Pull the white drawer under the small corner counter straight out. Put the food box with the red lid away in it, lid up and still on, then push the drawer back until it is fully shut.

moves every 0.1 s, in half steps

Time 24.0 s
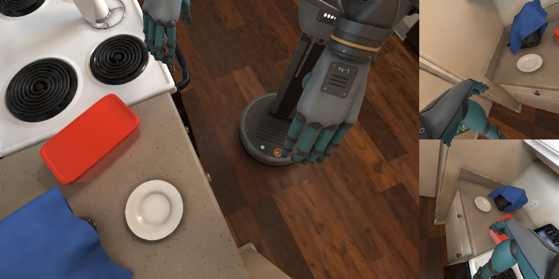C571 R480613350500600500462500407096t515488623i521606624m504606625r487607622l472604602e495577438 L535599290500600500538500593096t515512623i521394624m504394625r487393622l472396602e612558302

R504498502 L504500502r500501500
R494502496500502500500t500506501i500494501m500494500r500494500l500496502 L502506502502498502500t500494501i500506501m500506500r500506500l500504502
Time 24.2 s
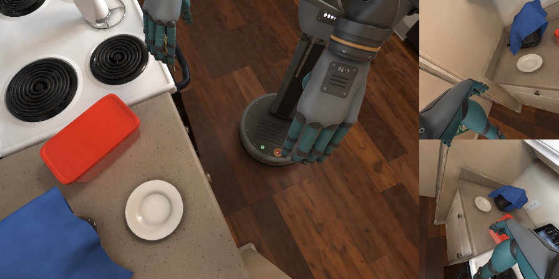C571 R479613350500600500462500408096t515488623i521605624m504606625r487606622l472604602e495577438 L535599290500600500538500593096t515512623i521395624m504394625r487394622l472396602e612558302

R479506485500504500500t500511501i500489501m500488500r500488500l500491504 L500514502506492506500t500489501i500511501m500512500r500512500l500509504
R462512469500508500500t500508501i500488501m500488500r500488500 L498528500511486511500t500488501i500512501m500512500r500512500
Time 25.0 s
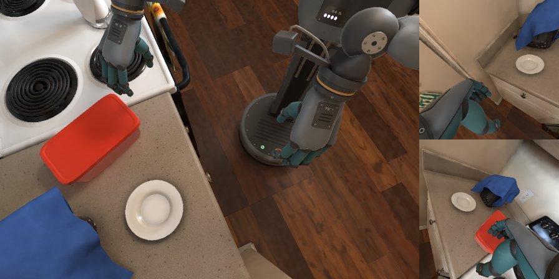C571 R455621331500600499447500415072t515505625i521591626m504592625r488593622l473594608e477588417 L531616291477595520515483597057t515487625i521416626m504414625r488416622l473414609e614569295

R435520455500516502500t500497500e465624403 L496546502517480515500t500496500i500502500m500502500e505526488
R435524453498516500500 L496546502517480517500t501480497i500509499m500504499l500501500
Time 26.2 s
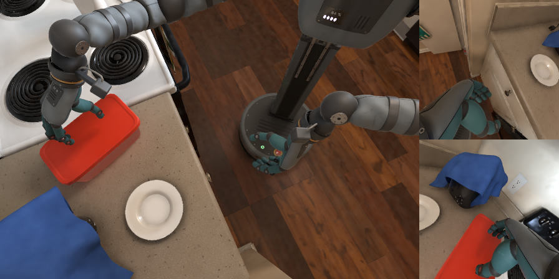C571 R421632306499600499427499431075t515502625i521592626m504592625r488593622l473593608e474610374 L524651293428561533483438577055t515488624i521418626m504417625r488417622l473415609e620596288

L494554504521478519500
R504498502 L494554504521476517500
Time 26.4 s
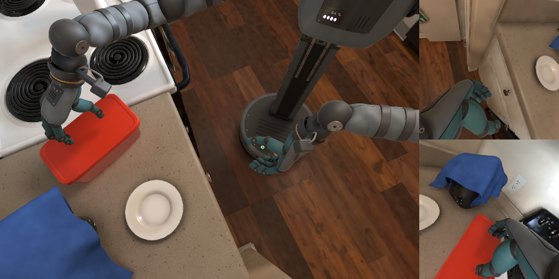C571 R421632306499600499427499431075t515502625i521592626m504592625r488593622l473593608e474610374 L522657293421553531481431570055t515488624i521418626m504417625r488417622l473415609e621602288

L494554506521478517500
L493554508519478517500e507576515
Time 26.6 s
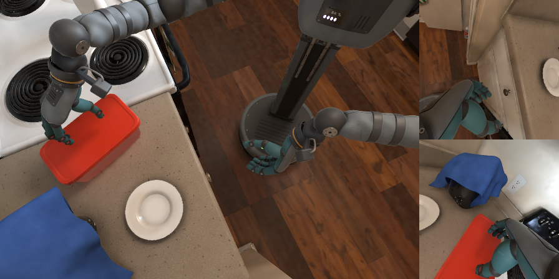C571 R421632306499600499427499431075t515502625i521592626m504592625r488593622l473593608e474610374 L521663293415545528480425563055t515488624i521418626m504417625r488417622l473415609e622609289

L493554508519476517500e508586523
L492554505521476517500e508586529
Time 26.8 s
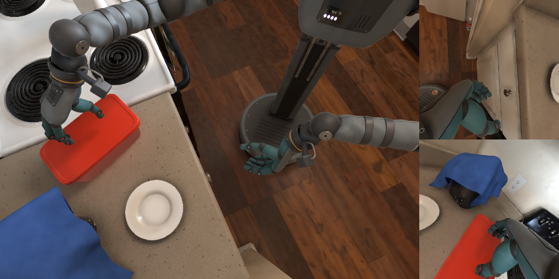C571 R421632306499600499427499431075t515502625i521592626m504592625r488593622l473593608e474609374 L520669294410537523480419555055t515488624i521418626m504417625r488417622l473415609e623618291

L486560503521478517500e499588538
L474566500519478517500e489590547
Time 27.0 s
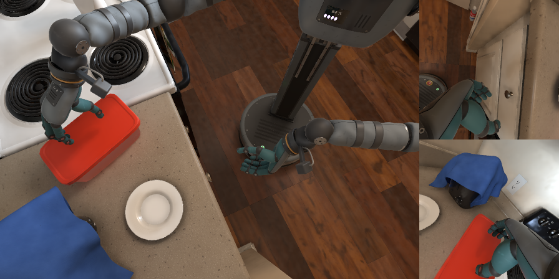C571 R421632306499600499427499431075t515502625i521592626m504592625r488593622l473593608e474609374 L517676294406530518481413546055t515488624i521418626m504417625r488417622l473415609e623628295

L461568491513482515500e468584554
L451566485509488511500e450570557
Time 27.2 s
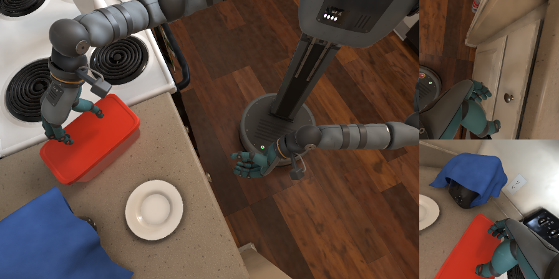C571 R421632306499600499427498431075t515502625i521592626m504592625r488593622l473593608e474609374 L512683292404524513483410541055t515488624i521418626m504417625r488417622l473415609e620638301

L451554483506494504500e441544546
L459540483
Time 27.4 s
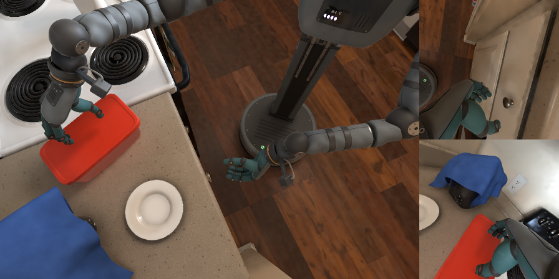C571 R420632306499600499427499431075t515502625i521592626m504592625r488593622l473593608e474609374 L506689290403522512484409539055t515488624i521418626m504417625r488417622l473415609e614643307

L471526488
L481514491498498500500
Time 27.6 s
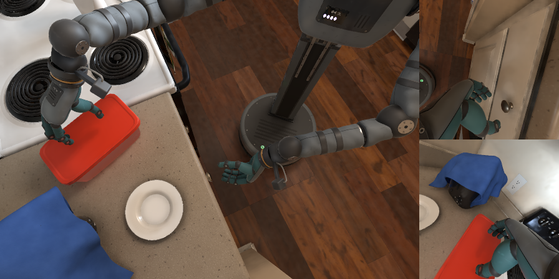C571 R420632306499600499427499431075t515502625i521592626m504592625r488593622l473593608e474609374 L503692289403522512484409539055t515488624i521418626m504417625r488417622l473415609e610644308

L492504495
L498498500
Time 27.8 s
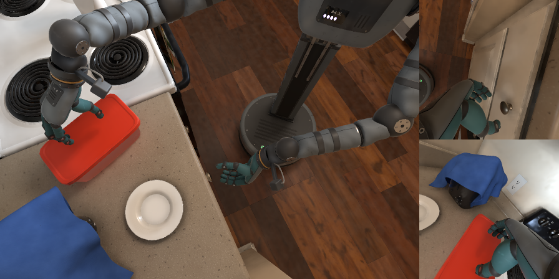C571 R421632306499600499427498431075t515502625i521592626m504592625r488593622l473593608e474609374 L502692288403523511483409539055t515488624i521418626m504417625r488417622l473415609e608644309

hold
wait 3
R506498502 L504498504
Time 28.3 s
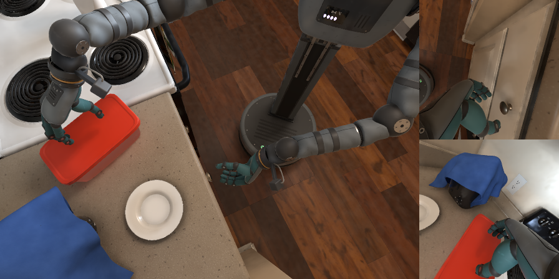C571 R421632306499600499427499431075t515502625i521592626m504592625r488593622l473593608e474609374 L502692288403523511483410539055t515488624i521418626m504417625r488417622l473415609e608644309

R508496505
L504498502
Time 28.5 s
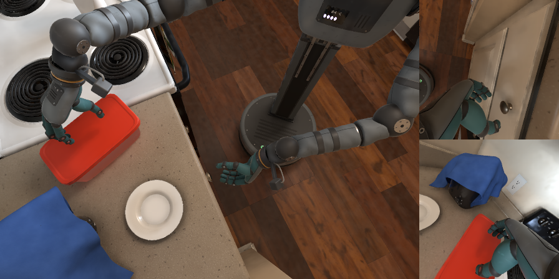C571 R421632306499600499427498431075t515502625i521592626m504592625r488593622l473593608e474609374 L502692288403523511483409539055t515488624i521418626m504417625r488417622l473415609e608644309

hold
L504498502
hold
R504504502 L498498500t500495500i500505500m500505500r500505500l500505500
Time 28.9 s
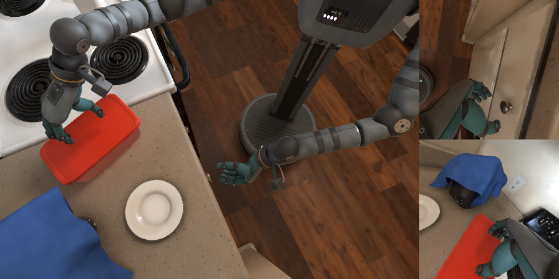C571 R421632306499600499427499431075t515502625i521592626m504592625r488593622l473593608e474609374 L502692288403523511483409539055t515488624i521418626m504417625r488417622l473415609e608644309

R502516502 L488496497t500490500m500503500
R500528504 L478494495t500498500i500501500m500501500r500501500l500502500
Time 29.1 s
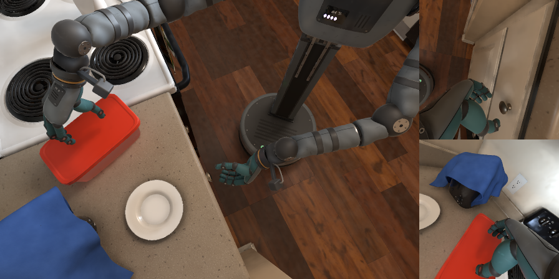C571 R421633306499600499427499431075t515502625i521592626m504592625r488593622l473593608e474610375 L501692288403523511483409539048t515484624i521422626m504421625r488421622l473419609e606643309

R498536504 L474496492t500495500i500503500m500502500r500502500l500501500
R500534504 L474498492t500502500i500501500r500501500
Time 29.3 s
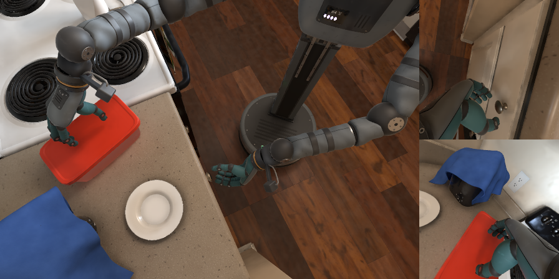C571 R420638306499600499427499431075t515502625i521592626m504592625r488593622l473593608e474612375 L498692287403523511483409539046t515483624i521422626m504420625r488421622l473419609e603642310

R502528504 L476498492i500501500e460478501
R504520502 L480496493e462476499
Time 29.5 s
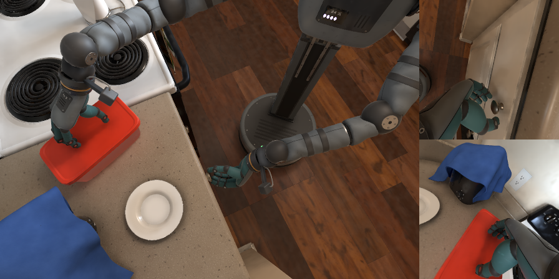C571 R420641306499600499427498431075t515502625i521592626m504592625r488593622l473593608e475613376 L495692286403522511484409539045t515483624i521423626m504422625r488422622l473420609e599640310

R504516502 L486496493500500500500e470482502
R504512502 L492498497e478488504
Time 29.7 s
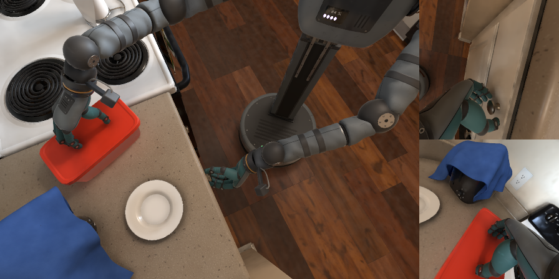C571 R420642306499600499427498431075t515502625i521592626m504592625r488593622l473593608e475614377 L493691285403522511484409539046t515484624i521423626m504423625r488422622l473420609e596638310

Le486492503
hold
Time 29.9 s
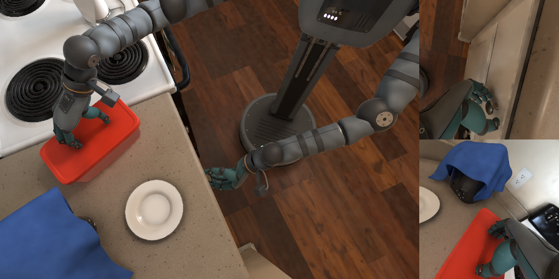C571 R420642306499600499427498431075t515502625i521592626m504592625r488593622l473593608e475614376 L492691285403522511484409539046t515484624i521423626m504423625r488422622l473420609e594637310

R504510502500498502500
Lt500495500i500505500m500505500r500505500l500505500
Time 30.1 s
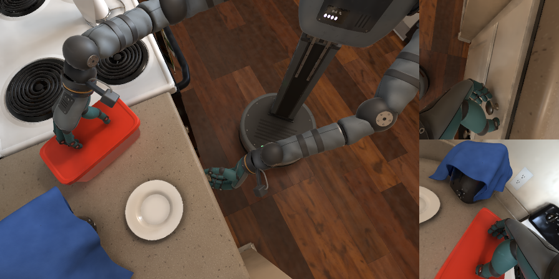C571 R420642306499600499428498431075t515502625i521592626m504592625r488593622l473593608e475614376 L492691284403522511484409539046t515484624i521423626m504423625r488422622l473420609e594637310

hold
Li500506500m500505500r500505500l500505500
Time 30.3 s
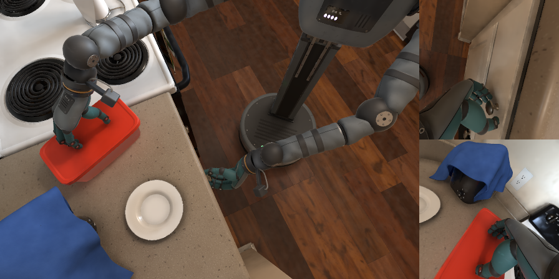C571 R420642306499600499428498431075t515502625i521592626m504592625r488593622l473593608e475614376 L492692284403523511484409539039t515480624i521427626m504426625r488425622l473424609e594637310

Lt500496500i500506500m500505500r500505500l500505500
Rt500500499 Lt500496500i500506500m500505500r500505500l500505500
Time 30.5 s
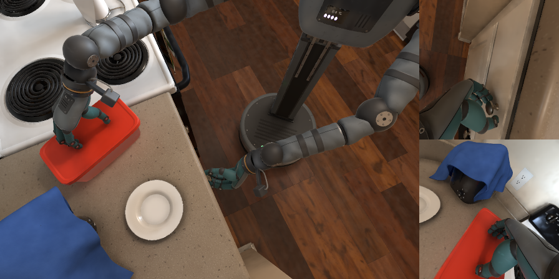C571 R420642306499600499428498431075t515502625i521592626m504592625r488593622l473593608e475614376 L492692284403523511484409539034t515478624i521430626m504429625r488428622l472427609e594637310

Lt500496500i500506500m500505500r500505500l500505500
Lt500496500i500506500m500505500r500505500l500505500
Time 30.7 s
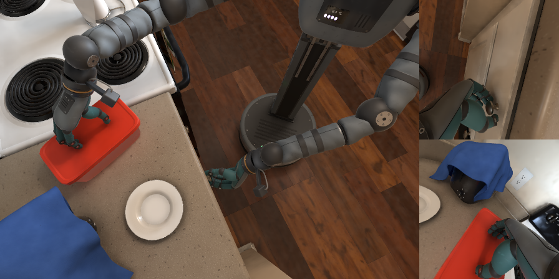C571 R420643306499600499428498431076t515501624i521592626m504592625r488593622l473593608e475614376 L492692284403523511483409539028t515476624i521433626m504432625r488431622l472430609e594637310

R504510502 Lt500496500i500501500m500505500r500505500l500505500
Lt499500500i500503500m500501500r500506500l500505500
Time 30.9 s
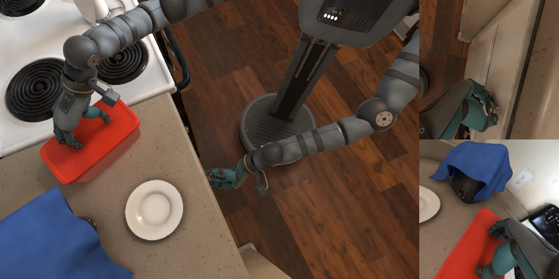C571 R420643306499600498428498431076t515501624i521592626m504592625r488593622l473593608e475614377 L492692284403523511483409539026t515475625i521435626m504434626r488435622l472433609e594637310

Lt501485496i500510497m500504498r500506500l500506500
Rt500501501 Lt503470489i499519493m500508496l500504500
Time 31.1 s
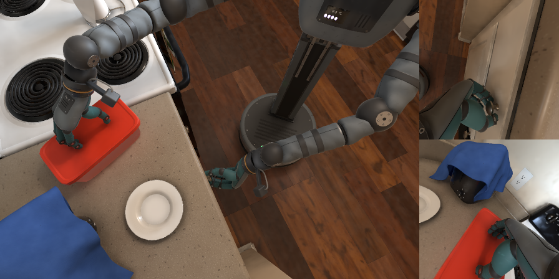C571 R420643306499600498428498431076t515501624i521592626m504592625r488593622l473593608e475614376 L492692284403523511484409539024t515474624i521435626m504434626r488438622l472437609e594637310

Lt503468488i499518493m500509496
Lt503467486i499519493m500511496
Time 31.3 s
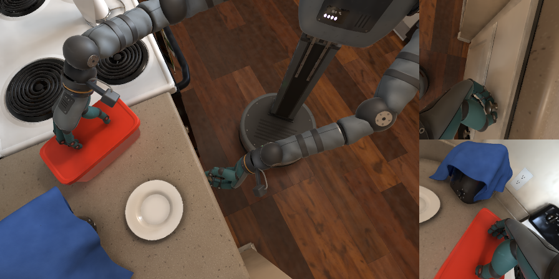C571 R420642306499600498428498431076t515501624i521592626m504592625r488593622l473593608e475614376 L492691285403522512484409539018t516470623i521439624m504434625r488440622l472439609e594637310

Rt499501501 Lt503467485m501512495
Lt504464483i498519493m501513495
Lt503463482i498519492m501514495
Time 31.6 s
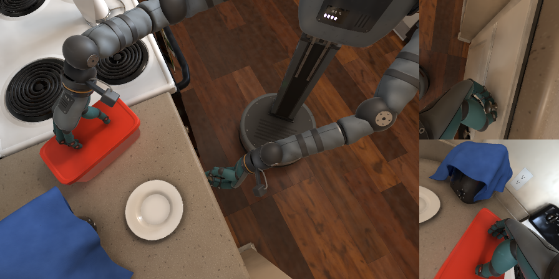C571 R420642306499600498428498431075t515502625i521592626m504592625r488593622l473593608e475614376 L492691285403523512484409539017t516469623i521440624m503434625r488441622l472439609e594637310

Rt499501500 Lm501514494
hold
L514500505
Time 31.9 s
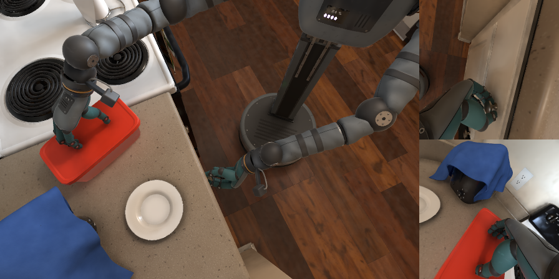C571 R420642306499600499428498431075t515502625i521592626m504592625r488593622l473593608e475614376 L492691285403523512483409539017t516469623i521440624m504435625r488441622l472439609e594637310

R504508502 L529500510
R512506505 L549500519
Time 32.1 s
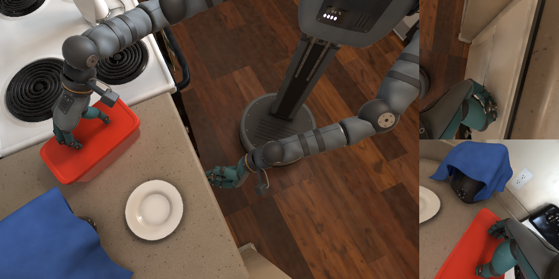C571 R420642306499600499428499431076t515501625i521592626m504592625r488593622l473593608e475614376 L494691286403523512483410539017t516469623i522440624m504434625r488441622l472439609e597638309

R528506506500502502500t499500500i500501500 L570500529e579536495
R545506509t501504500i500498500m500498500 L586500536e593550512
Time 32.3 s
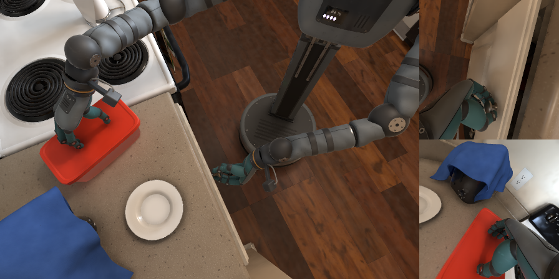C571 R422642307499600499427498431072t512505625i521592626m504592625r488593622l473593608e475615378 L500691288403523511483410539017t517469623i522440624m504434625r488441622l472439609e606642308

R561506512t503497500i500499500m500499500 L598500539e601550525
R569506513500502500500t504495500m500501500 L601500541e602548539
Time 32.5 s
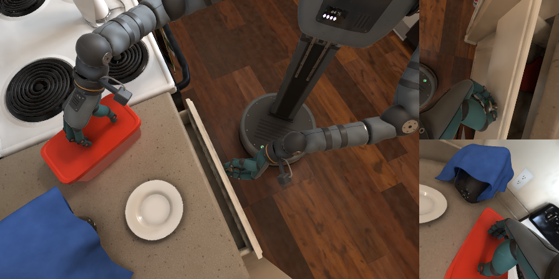C571 R426642307499600499427498432070t512506625i521591626m504591625r488593622l473593608e474616382 L507691291403523511483410539017t516469623i522440624m504434625r488441622l472439609e617647311

R571508511t504493500i500501500m500501500 L601500541e599544553
R572508509500502500500t504494499 L601500541e594536561
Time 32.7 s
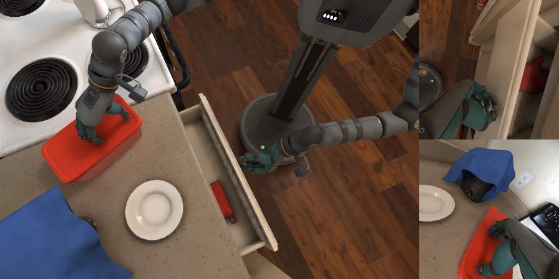C571 R435642309498600499427498432073t514503625i521591626m504592625r488592622l473593608e474617386 L521691297403523511483410539017t516469623i522440624m504434625r488441622l472439609e628652316

R569506511500502500500 L600500539e592522558
R569506511500502500500t503496499 L600500539
